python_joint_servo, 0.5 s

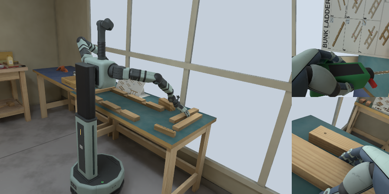R joints 87 49 47 61 37 27 31, 576 -549 23, 50 -1 -87, -2 -100 0, 70, tips 13 -2 105, 18 81 105, 4 81 105, -10 81 102. L joints 170 50 -13 112 17 7 -83, 501 466 258, 20 43 -88, -94 35 -5, 36, tips 10 -21 105, 22 -68 106, 4 -70 107, -12 -93 101. Torso joints 812. Base. Camera -953 -1413 766, 71 63 -33, 68 -73 7
right.servo_j([1.514, 0.851, 0.812, 1.066, 0.651, 0.468, 0.537])
right.gripper.move(0.070)
right.move_thumb(0.013, -0.002, 0.105)
right.move_index(0.018, 0.081, 0.105)
right.move_middle(0.004, 0.081, 0.105)
right.move_ring(-0.010, 0.081, 0.102)
left.servo_j([2.960, 0.878, -0.229, 1.955, 0.295, 0.128, -1.441])
left.gripper.move(0.036)
left.move_thumb(0.010, -0.021, 0.105)
left.move_index(0.022, -0.068, 0.106)
left.move_middle(0.004, -0.070, 0.107)
left.move_ring(-0.012, -0.093, 0.101)
torso.move(0.812)
base.move(0.000, 0.000, 0.000)

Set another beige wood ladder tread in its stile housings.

right.servo_j([1.513, 0.851, 0.812, 1.066, 0.650, 0.469, 0.538])
right.gripper.move(0.062)
right.move_thumb(0.013, 0.002, 0.105)
right.move_index(0.018, 0.077, 0.105)
right.move_middle(0.004, 0.076, 0.105)
right.move_ring(-0.010, 0.077, 0.102)
left.servo_j([2.962, 0.877, -0.229, 1.957, 0.296, 0.128, -1.440])
left.gripper.move(0.021)
left.move_thumb(0.013, -0.057, 0.090)
left.move_index(0.020, -0.050, 0.103)
left.move_middle(0.004, -0.056, 0.104)
left.move_ring(-0.011, -0.092, 0.101)
